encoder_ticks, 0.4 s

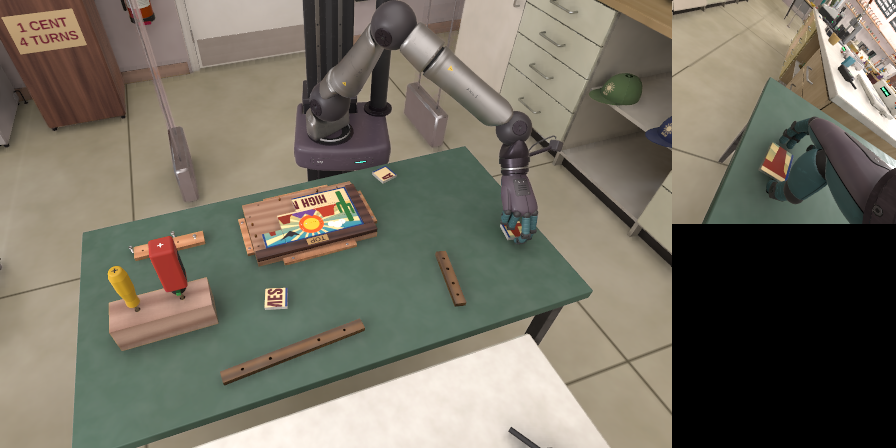R joints -41 37 19 85 -56 46 83, 467 441 868, 0 0 -100, 99 12 0, 58, tips 15 10 124, 23 83 125, 6 83 125, -10 40 66, -21 39 60. Torso joints 556. Base. Camera 1212 -4 1675, -69 1 -73, 2 100 0
1581,2469,2266,3016,1405,2574,2993,58,15,10,124,23,83,125,6,83,125,-10,40,66,-21,39,60,556,0,0,2048

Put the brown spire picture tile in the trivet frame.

1588,2475,2275,3019,1391,2574,3005,57,15,13,124,23,80,125,6,80,125,-10,40,66,-21,39,60,557,0,0,2048
